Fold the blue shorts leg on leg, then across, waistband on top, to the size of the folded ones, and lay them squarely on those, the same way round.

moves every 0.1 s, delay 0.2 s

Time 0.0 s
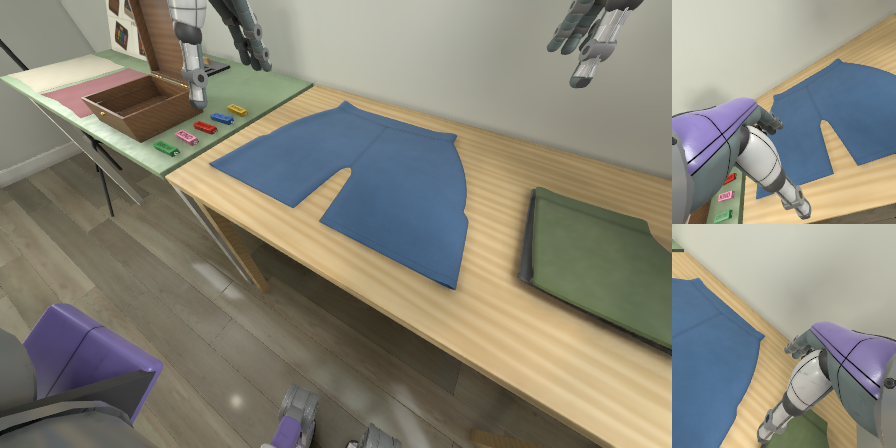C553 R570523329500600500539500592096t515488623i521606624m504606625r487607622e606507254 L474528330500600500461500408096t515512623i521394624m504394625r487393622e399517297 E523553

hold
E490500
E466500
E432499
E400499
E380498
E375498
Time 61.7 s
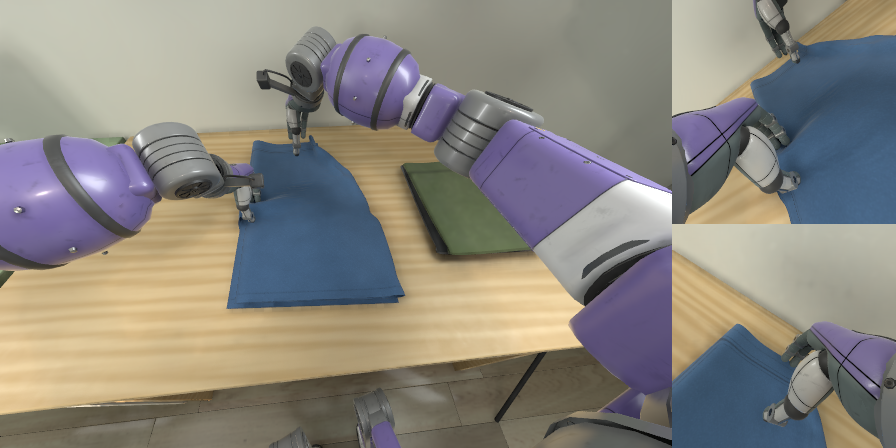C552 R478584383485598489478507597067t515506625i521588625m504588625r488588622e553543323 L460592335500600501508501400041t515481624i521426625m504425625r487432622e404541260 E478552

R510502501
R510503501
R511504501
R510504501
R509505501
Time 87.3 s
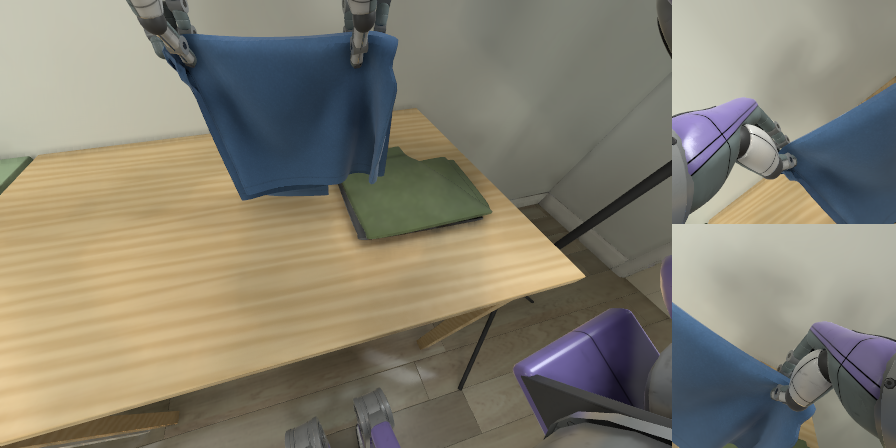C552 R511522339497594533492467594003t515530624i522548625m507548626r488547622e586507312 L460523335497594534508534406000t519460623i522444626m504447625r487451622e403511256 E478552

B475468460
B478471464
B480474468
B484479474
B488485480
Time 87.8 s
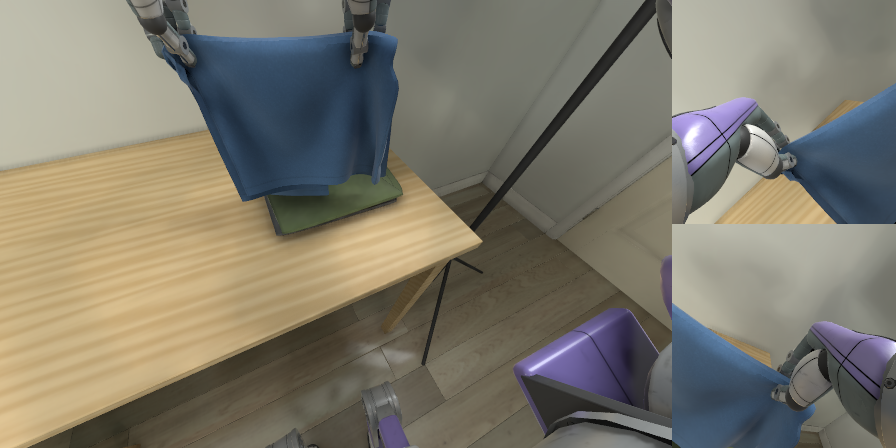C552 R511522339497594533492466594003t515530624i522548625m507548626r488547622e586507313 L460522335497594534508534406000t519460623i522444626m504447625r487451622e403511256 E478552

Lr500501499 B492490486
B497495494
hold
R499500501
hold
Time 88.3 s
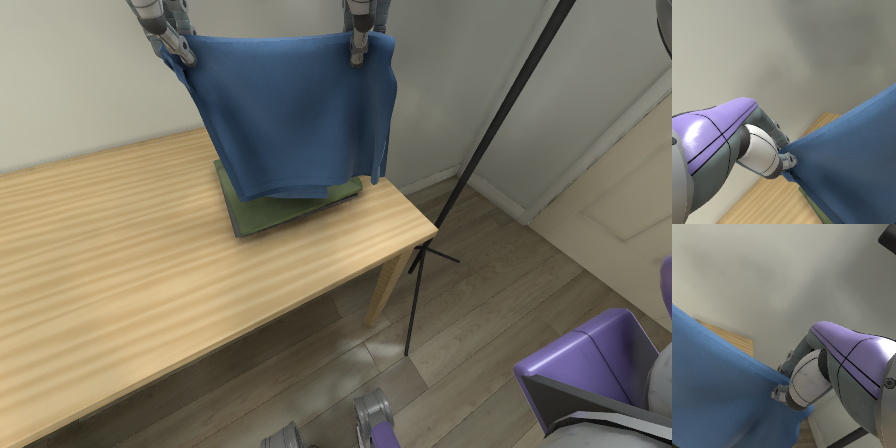C552 R511522339496594533492466594003t515530624i522548625m507548626r488547622e585507313 L460522335497594534508534406000t520460623i522444626m504447625r487451622e402511256 E478552

hold
hold
hold
hold
hold
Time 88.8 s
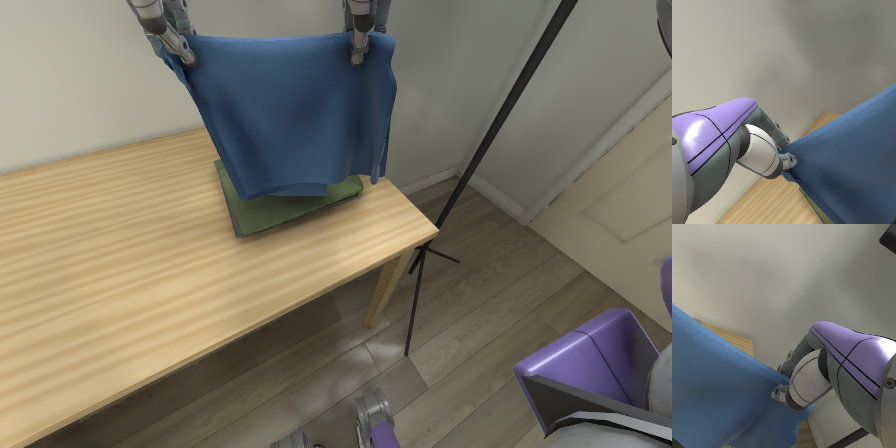C552 R511522339497594533492466594003t515530624i522548625m507548626r488547622e586507313 L460522335497594534508534406000t520460623i522444626m504447625r487451622e403511256 E478552

hold
hold
hold
hold
hold
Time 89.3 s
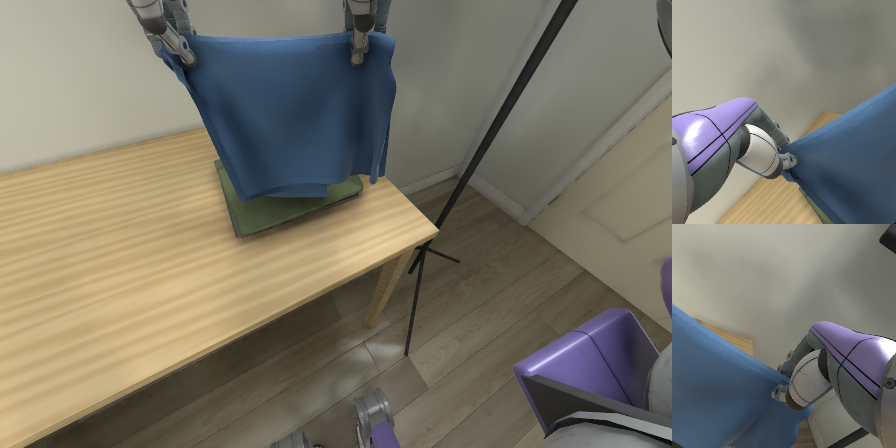C552 R511522339497594533492466594003t515530624i522548625m507548626r488547622e586507313 L460522335497594534508534406000t520460623i522444626m504447625r487451622e403511256 E478552

hold
hold
hold
hold
hold
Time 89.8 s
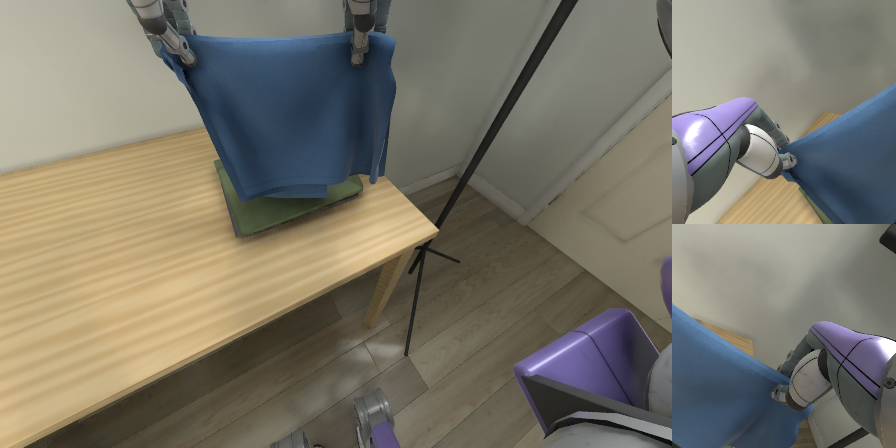C552 R511522339497594533492466594003t515530624i522548625m507548626r488547622e586507313 L460522335497594534508534406000t520460623i522444626m504447625r487451622e403511256 E478552

hold
hold
hold
R499500501 L499500501
R499500503501500500500 L499500502
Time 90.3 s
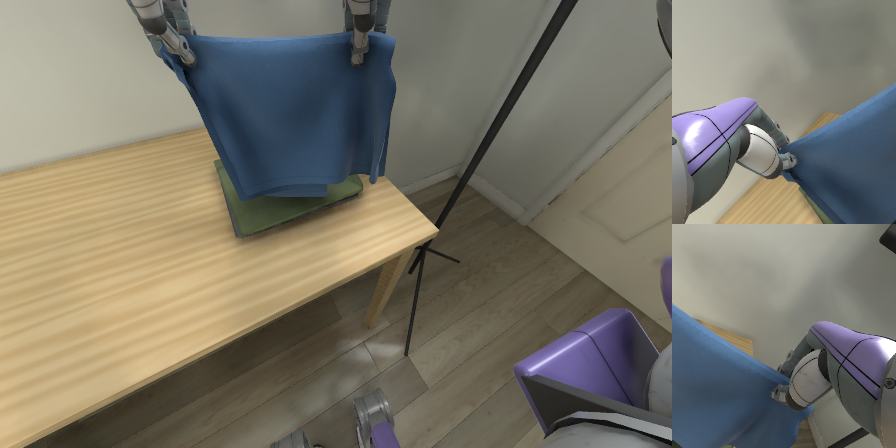C552 R511522339497594533492466594003t515530624i522548625m507548626r488547622e586507313 L460522335497594534508534406000t520460623i522444626m504447625r487451622e403511256 E478552

R497500506 L497500504500499500500
R496500508501499500500 L496500506
R495500511501498500500 L495500508501498500500
R494500514501497500500 L494500510501497500500
R492500517501497500500 L492500512501497501500
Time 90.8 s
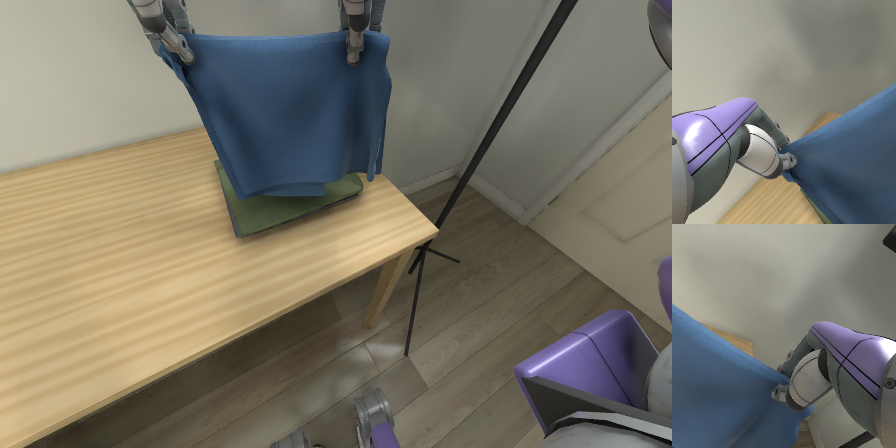C552 R509523342497594534491465593003t515530624i522548625m507548626r488547622e585508313 L458523337497594534509534407000t520460623i522444626m504447625r487451622e403512257 E478552

R490500520501497500500 L491500514501497501500
R489500522502496500500 L490501516502496500500
R489500524502496501500 L490501517502496500500
R488501526502496501500e496504503 L489500518502496500500
R487501527502496501500e494502503 L488500519502496500500
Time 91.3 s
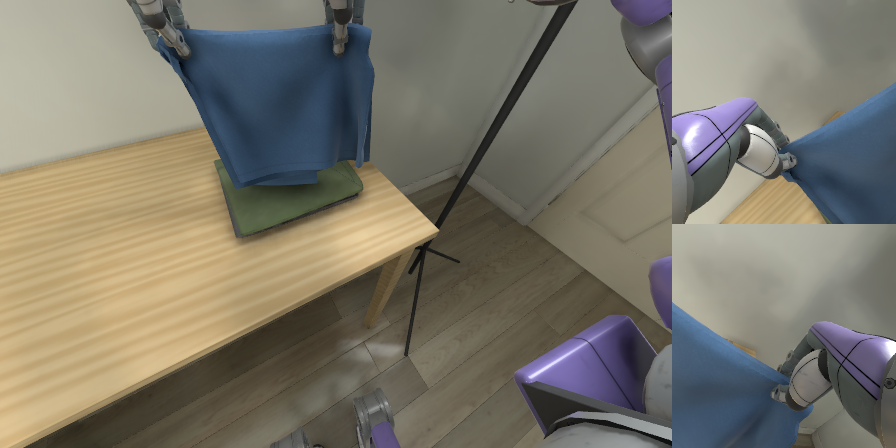C552 R504523353495593536485464592003t515530624i522548625m507548626r488547622e583510315 L454523344494593536515536408000t519460623i522443626m504447625r487451622e405513259 E478552

R486500528502495501500e493501503 L487501520502495501500
R486500529502495500500e491505505 L488501521502495501500
R486500530502495501500e490505505 L487500521502495501500
R484501531503495501500 L487501522502495500500
R485500531503495501500 L487501522502495500500e508498507
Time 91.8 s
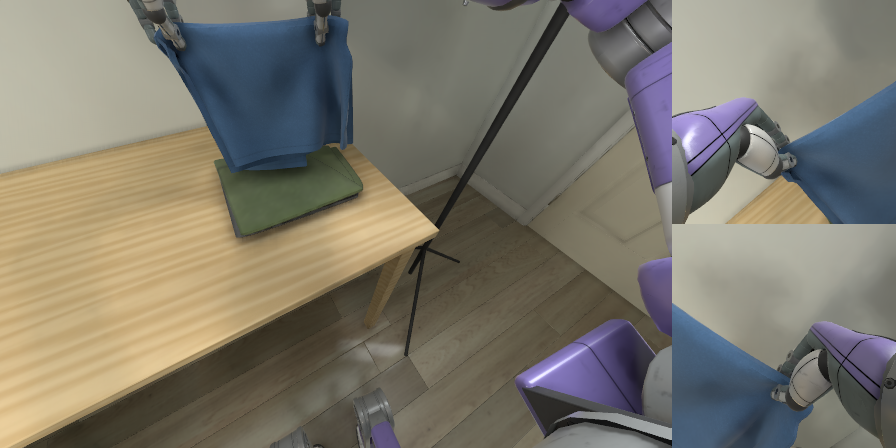C552 R497523368491592538477461589003t515530624i522548625m507548626r488547622e579512317 L447523356490592538522539411000t519460623i522443626m504447625r487451622e407514262 E478552

R484500532502495501500 L487500523502495501500
R485501531502495501500 L487500522503495501500
R485500530503495501500e485500504 L488501522503495501500
R485500528502495501500t504535485 L488501521502495501500m501511495
R486500528502495501500 L489500520502495501500
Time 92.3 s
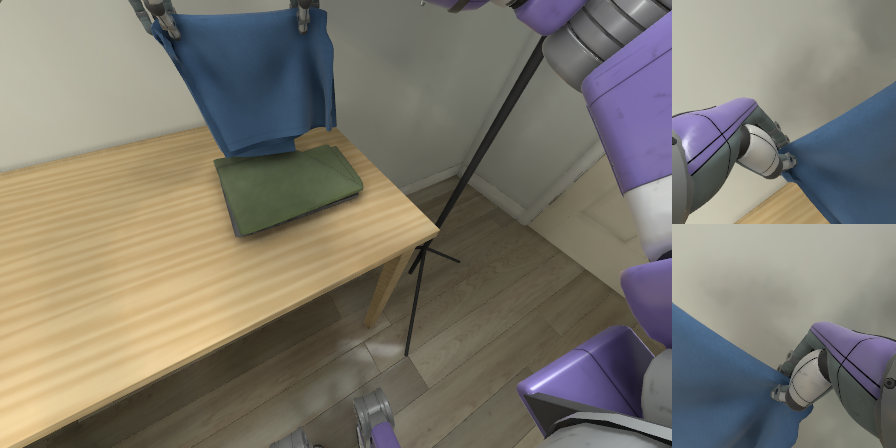C552 R488524385486591540470458586003t515530624i522548625m507548626r488547622e571514320 L440523367486591540530542415000t519460623i522443626m504447625r487451622e412513267 E478552

R487502527502495501500 L489502519502495500500
R487500525502496501500 L490500518502496500500t501468483
R488500522502496501500 L491499516502496501500
R489499519502497501500 L492499514
R491499517502497501500 L493500512501497501500
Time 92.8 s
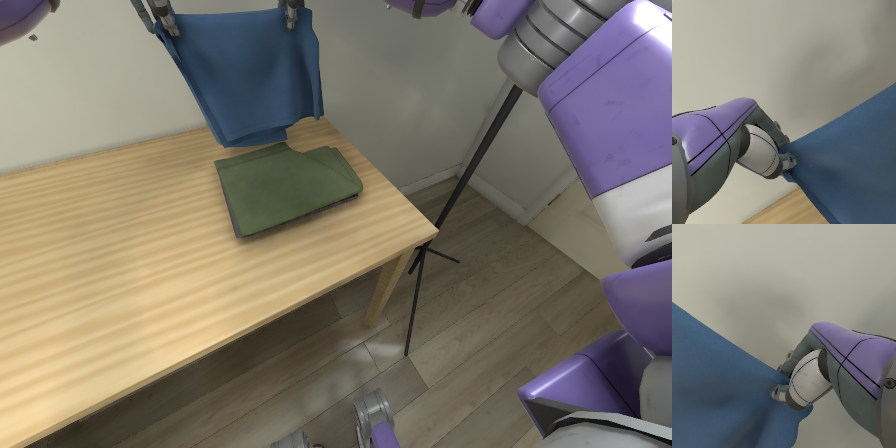C552 R481525399482590541463456582003t516530624i522548625m507548626r488547622e561516322 L434525378482589541537545419000t519460623i522443626m505447626r487451622e419514272 E478552

R492499515501497501500 L494500510501497501500
R494500512501498501500 L495500509501498501500
R495500509 L496500507501498500500
R497500506501499501500 L498500505
R498499504 L499500503
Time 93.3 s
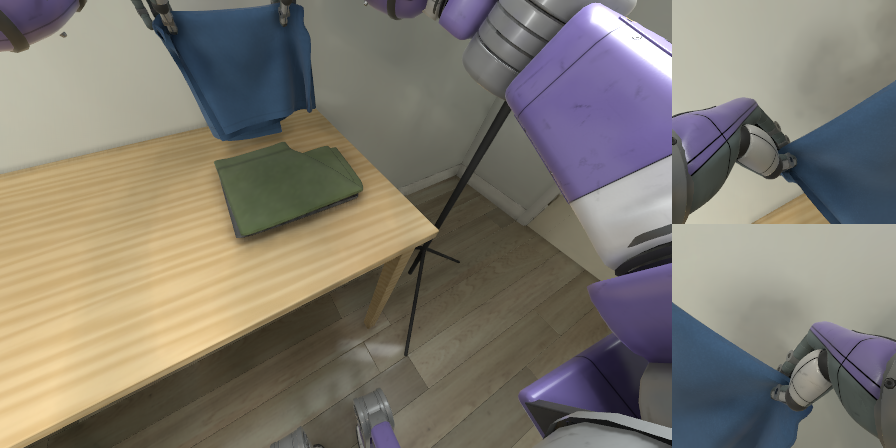C552 R476525408479589541460454579003t516530624i522548625m507548626r488547622e552516323 L430525384479589541540546421000t519460623i522443627m505447626r487451622e425514276 E478552

hold
hold
R500499500
hold
hold
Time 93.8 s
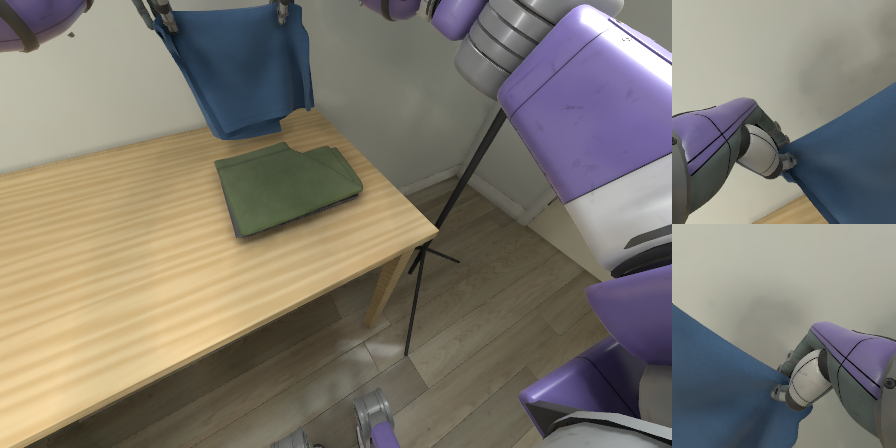C552 R476525409478588542459453578002t516530624i522548625m507548626r488547622e550516323 L430525386479588541541547421000t519460623i522443627m505447626r487451622e426514277 E478552

hold
hold
hold
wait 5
R500503499 L500502499
R501506499500500499500 L501505498
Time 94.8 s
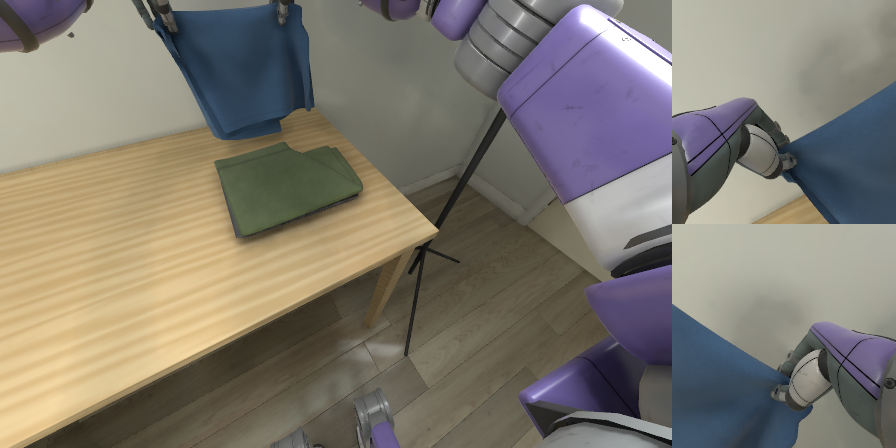C552 R475525409478588542460453578002t516530624i522548625m507548626r488547622e550516323 L430525386479588541541547421000t519460623i522443627m505447626r487451622e426514277 E478552

R501508499 L501508498
R501509498 L501509498
R502510497 L501510497
R503511496e509502501 L502510496
R502511495 L502511496
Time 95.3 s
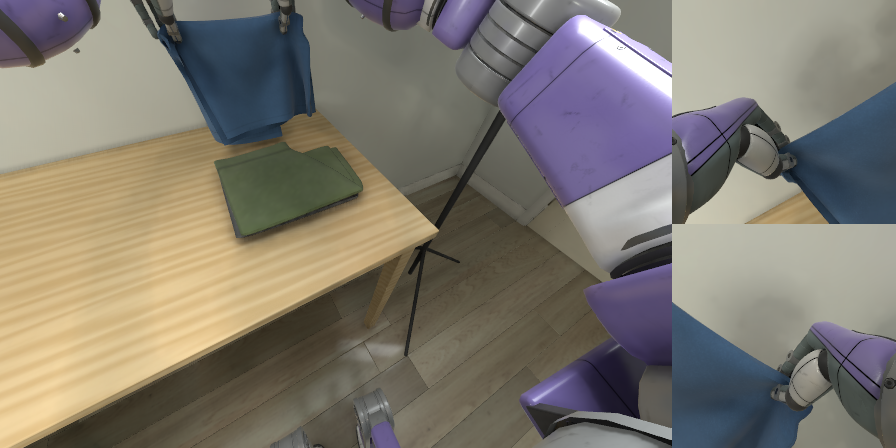C552 R476529409479588542459453578002t516530624i522548625m507548626r488547622e551518323 L430529385479588542541547422000t519460623i522443627m505447626r487451622e425516276 E478552

R502511495 L502512495e493503496
R503512494 L503512494
R504512493 L504511493
R505511492 L504511492
R505512491 L505512491
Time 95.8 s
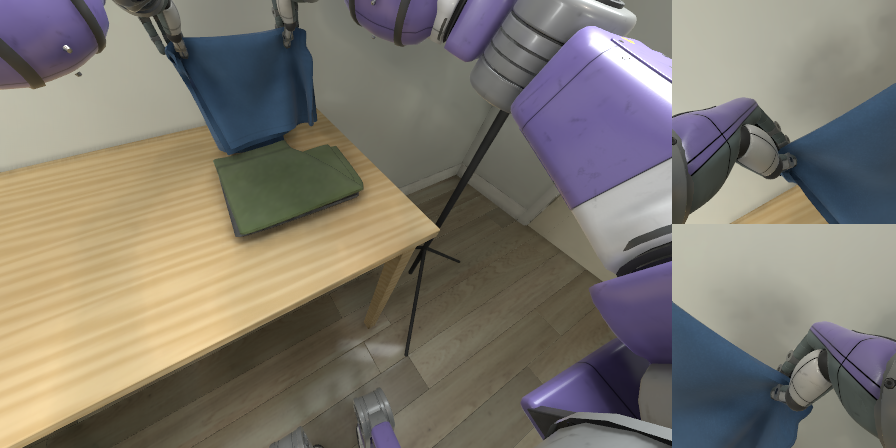C552 R477534406479588542459453578002t516530624i522548625m507548626r488547622e556520323 L432534382479588542541547422000t519460623i522443627m505447626r487451622e421518275 E478552

R506512490 L505512489
R506511489 L505511488
R506510488 L506511488500500501500
R507510487 L506510488
R507509487 L507509487
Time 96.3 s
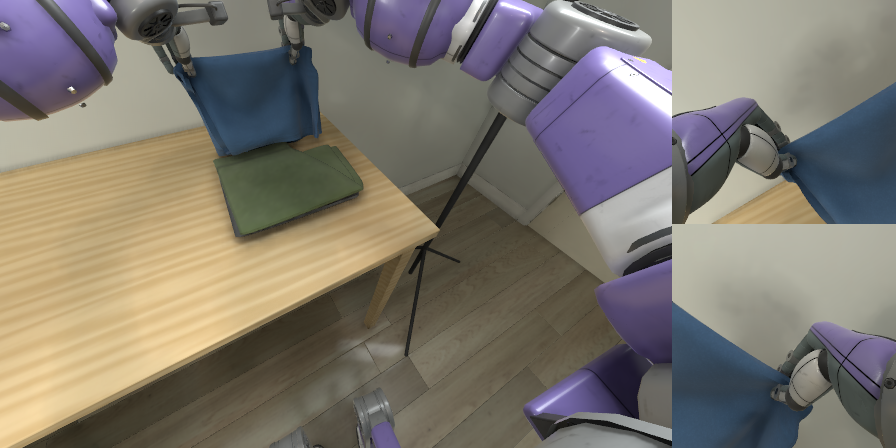C552 R480540400479588542459453578002t516530624i522548625m507548626r488547622e563524323 L434540376478588542541547422000t519460623i522443627m505447626r487451622e417521272 E478552

R507508487e514501497 L507508487
R507508487501499500500 L507509487501499500500
R507508487 L507509487
R507509487500500501500 L506508487501500500500
R506507487 L506507487
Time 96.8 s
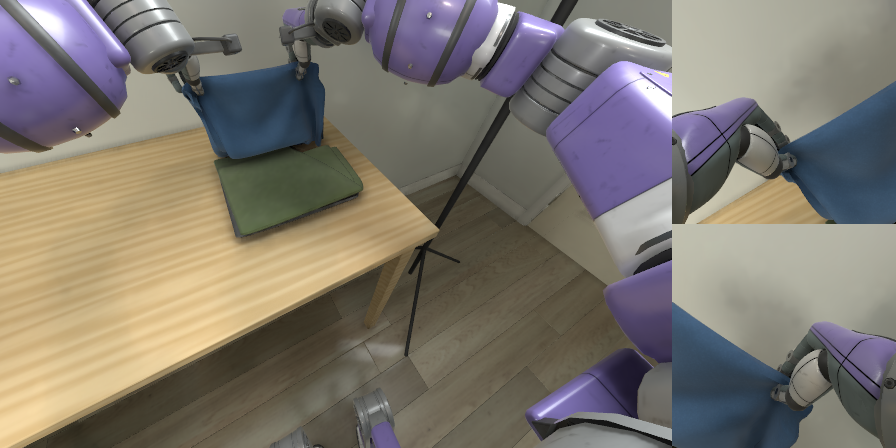C552 R484546394478588543459452578002t516530624i522548625m507548626r488547622e571527321 L438546370477588543541548422000t519460623i522443627m505447626r487451622e413525270 E478552

R506508488501500500500 L506508487
R507508489 L506507489500500501500e496500496
R506507489 L506507489
R506506489 L506506489
R505506490 L505507490500500500500
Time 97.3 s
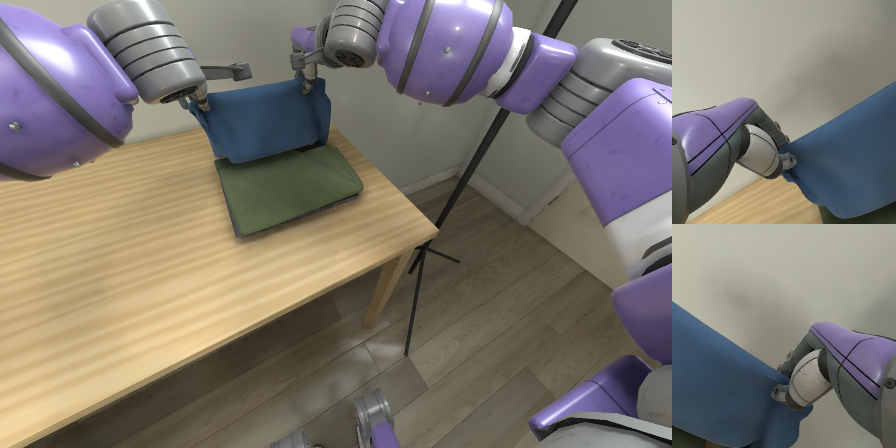C552 R487550387478587544459451577002t516530624i522548625m507548626r488547622e578530319 L441550363477587544540549423000t519460623i522443627m505447626r487451622e411527268 E478552

R505506491500500501500 L505506491501500500500
R504506492 L504505492
R504505492501500500500 L504505492
R504504493 L504504493
R503504494 L503504494
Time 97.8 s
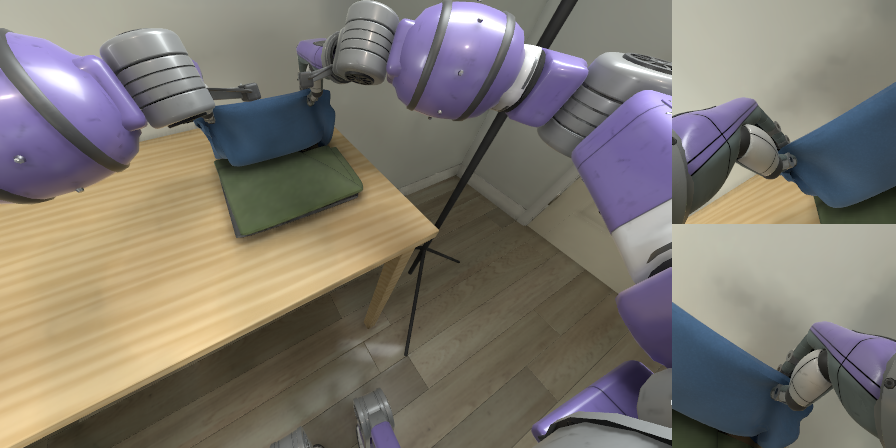C552 R490554382477587544460451577002t516530624i522548625m507548626r488547622e582532318 L444553358477586545540550423000t519460623i522443627m505447626r487451622e409529266 E478552

hold
hold
hold
hold
hold
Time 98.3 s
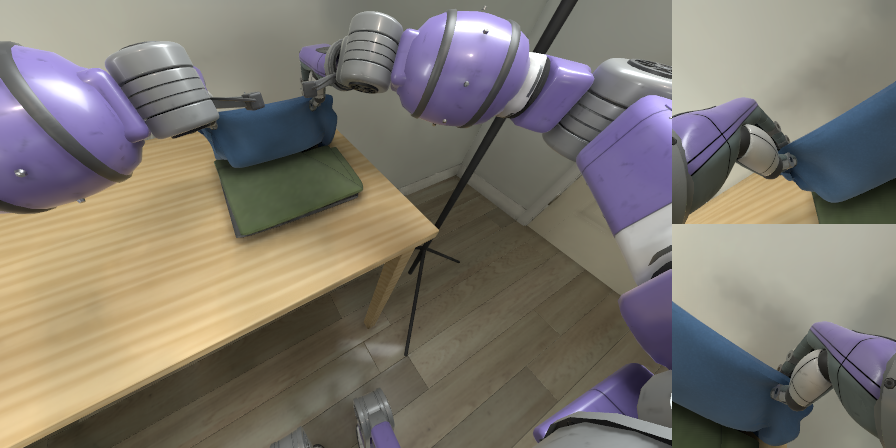C552 R491555380477587544460450577002t516530624i522548625m507548626r488547622e584533317 L445555356477587544540550423000t519460623i522443627m505447626r487451622e409530266 E478552

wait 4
R501501497 L501501498
R502503495500500501500 L502503496
R503504494 L503505494
R504504494 L503505493501500500500
R504505493 L503505492
R504506492501500500500 L504506491e499500499
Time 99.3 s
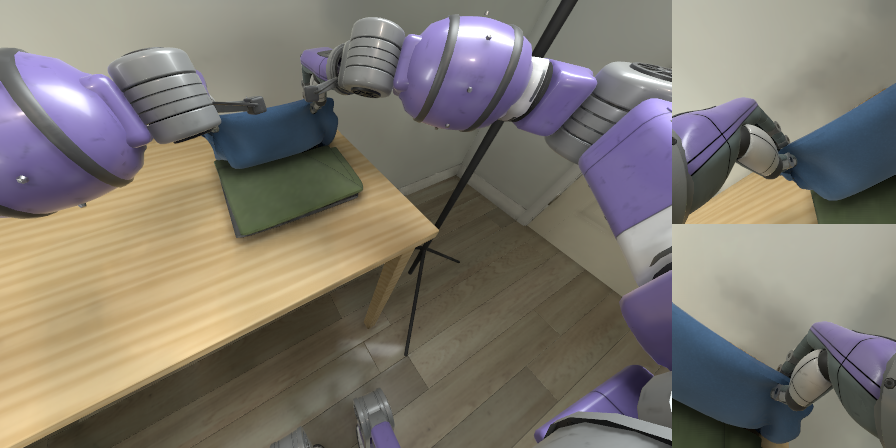C552 R491556378477586544460450577002t516530624i522548625m507548626r488547622e585534316 L446556355477587544540550423000t519460623i522443627m505447626r487451622e408531266 E478552

R505507491 L505507491501500501500
R506508490501500501500 L506508490
R506508489e509501495 L506509488
R506509488 L506509487501499500500
R506509488501500500500 L507510487501499501500
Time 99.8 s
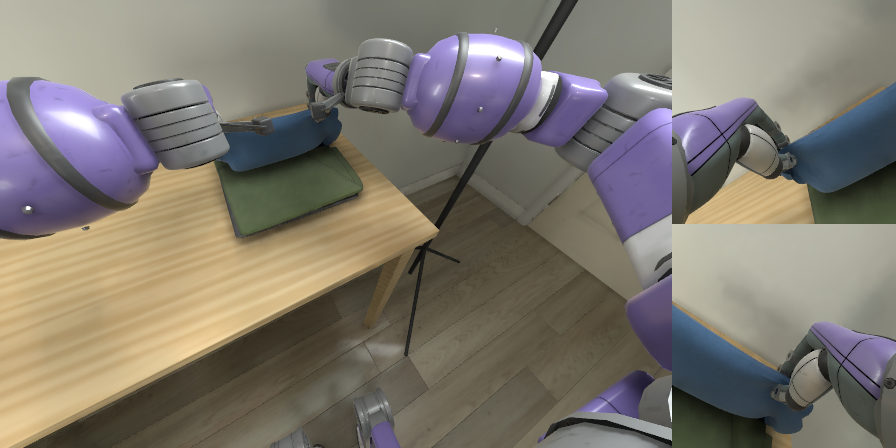C552 R494559374476586546460449576002t516530624i522548625m507548626r488547622e589536314 L448559350476585546539552424000t519460623i522443627m505447626r487451622e408533265 E478552

R507511487501500501500 L507511487501500501500
R508511487502500501500 L508511487
R507511487 L507512486501500501500
R507512487501500500500 L508513486502500501500e501506500
R507512487501500501500 L507513487e501505500
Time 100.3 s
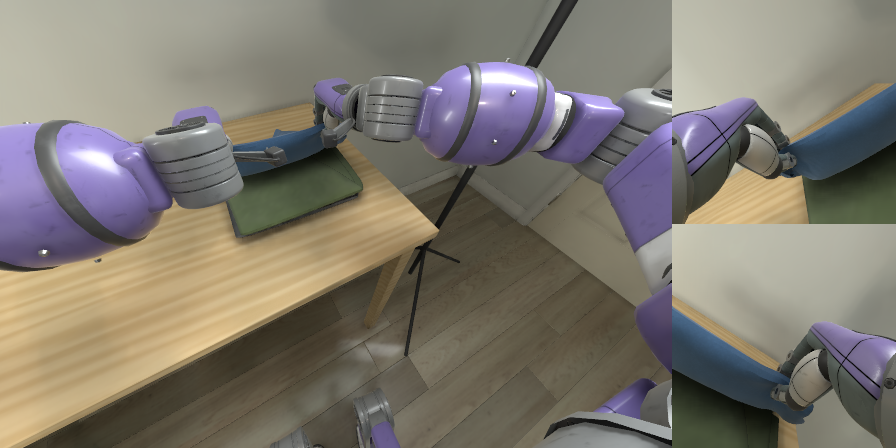C552 R497565367475584547461446575002t516530624i522548625m507548626r488547622e594538311 L452565343475584548539554425000t519460623i522443627m505447626r487451622e407537264 E478552

R507512487502500501500 L507513486501500501500
R507512487502500501500 L508512486501500501500
R507511487502500501500 L507512487502500501500
R507512487 L507512487502500501500
R506511488501500501500 L506512488
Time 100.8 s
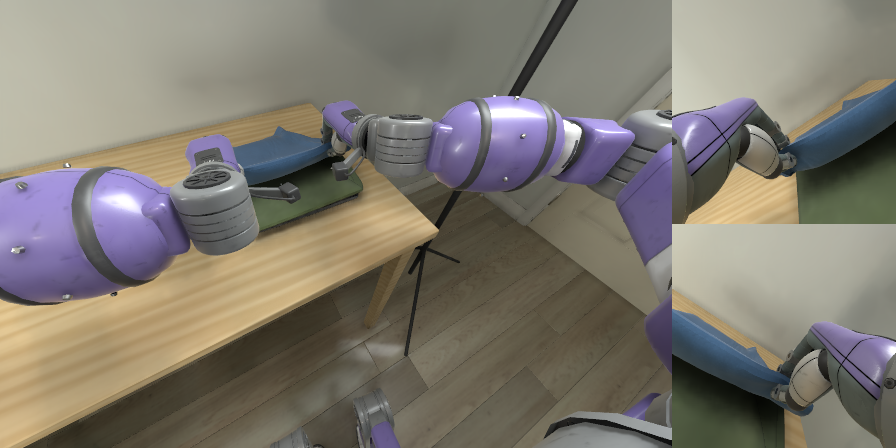C552 R501571361474583550462444573002t516530624i522548625m507548626r488547622e598542307 L456572336474583550538556427000t519460623i522443627m505446626r487451622e408541264 E478552

R506510489501500501500 L506511489501499501500
R505510490502500501500 L506510489502500501500e504506502
R505510491 L506509489e502505501
R505508491501500500500 L505508491501500501500e502506501
R505507491501500500500 L504509492e504505502
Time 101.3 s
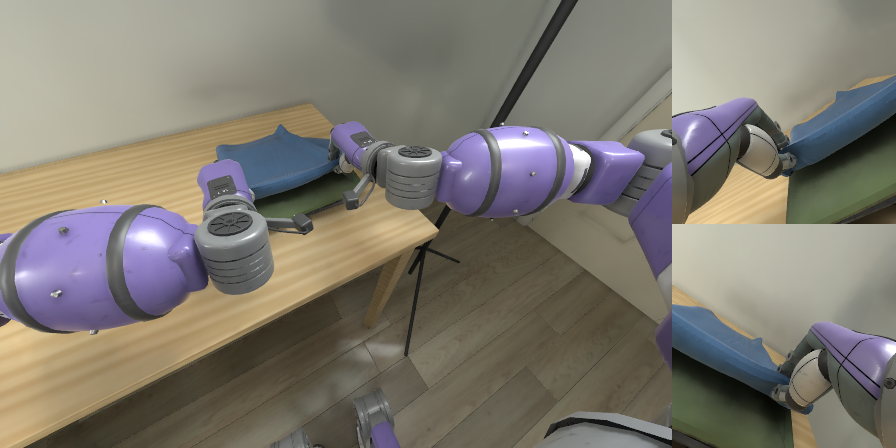C552 R504577355472581552463441572002t516530624i522548625m507548626r488547622e602545304 L459578330473580553537559429000t519460623i522443627m505446626r487451622e410546264 E478552

R504507493501500501500 L504507493501500500500
R503506494 L503506493501500500500
R502505495 L503505494
R502504496501500500500 L502505496r500502500
hold
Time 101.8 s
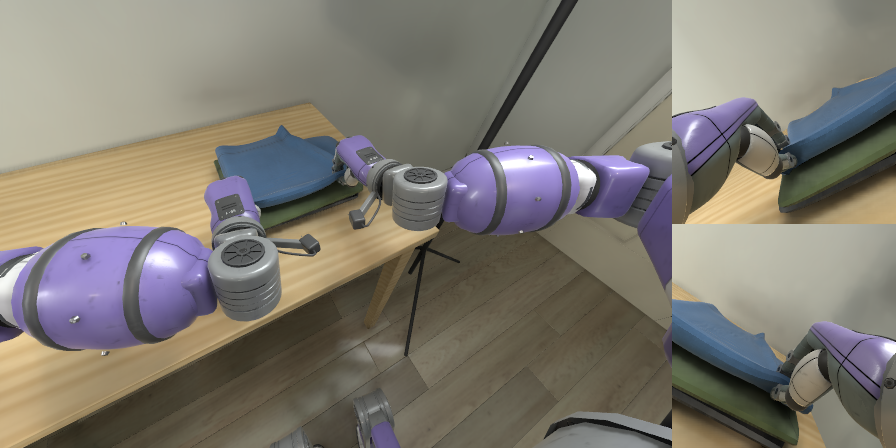C552 R506581351472579554464439570003t516530624i522548625m507548626r488547622e604546301 L461582326472579555537561430000t519460623i522443627m505446626r487451622e411548265 E478552

L501502499
R501501499
hold
L500502499
R500500500
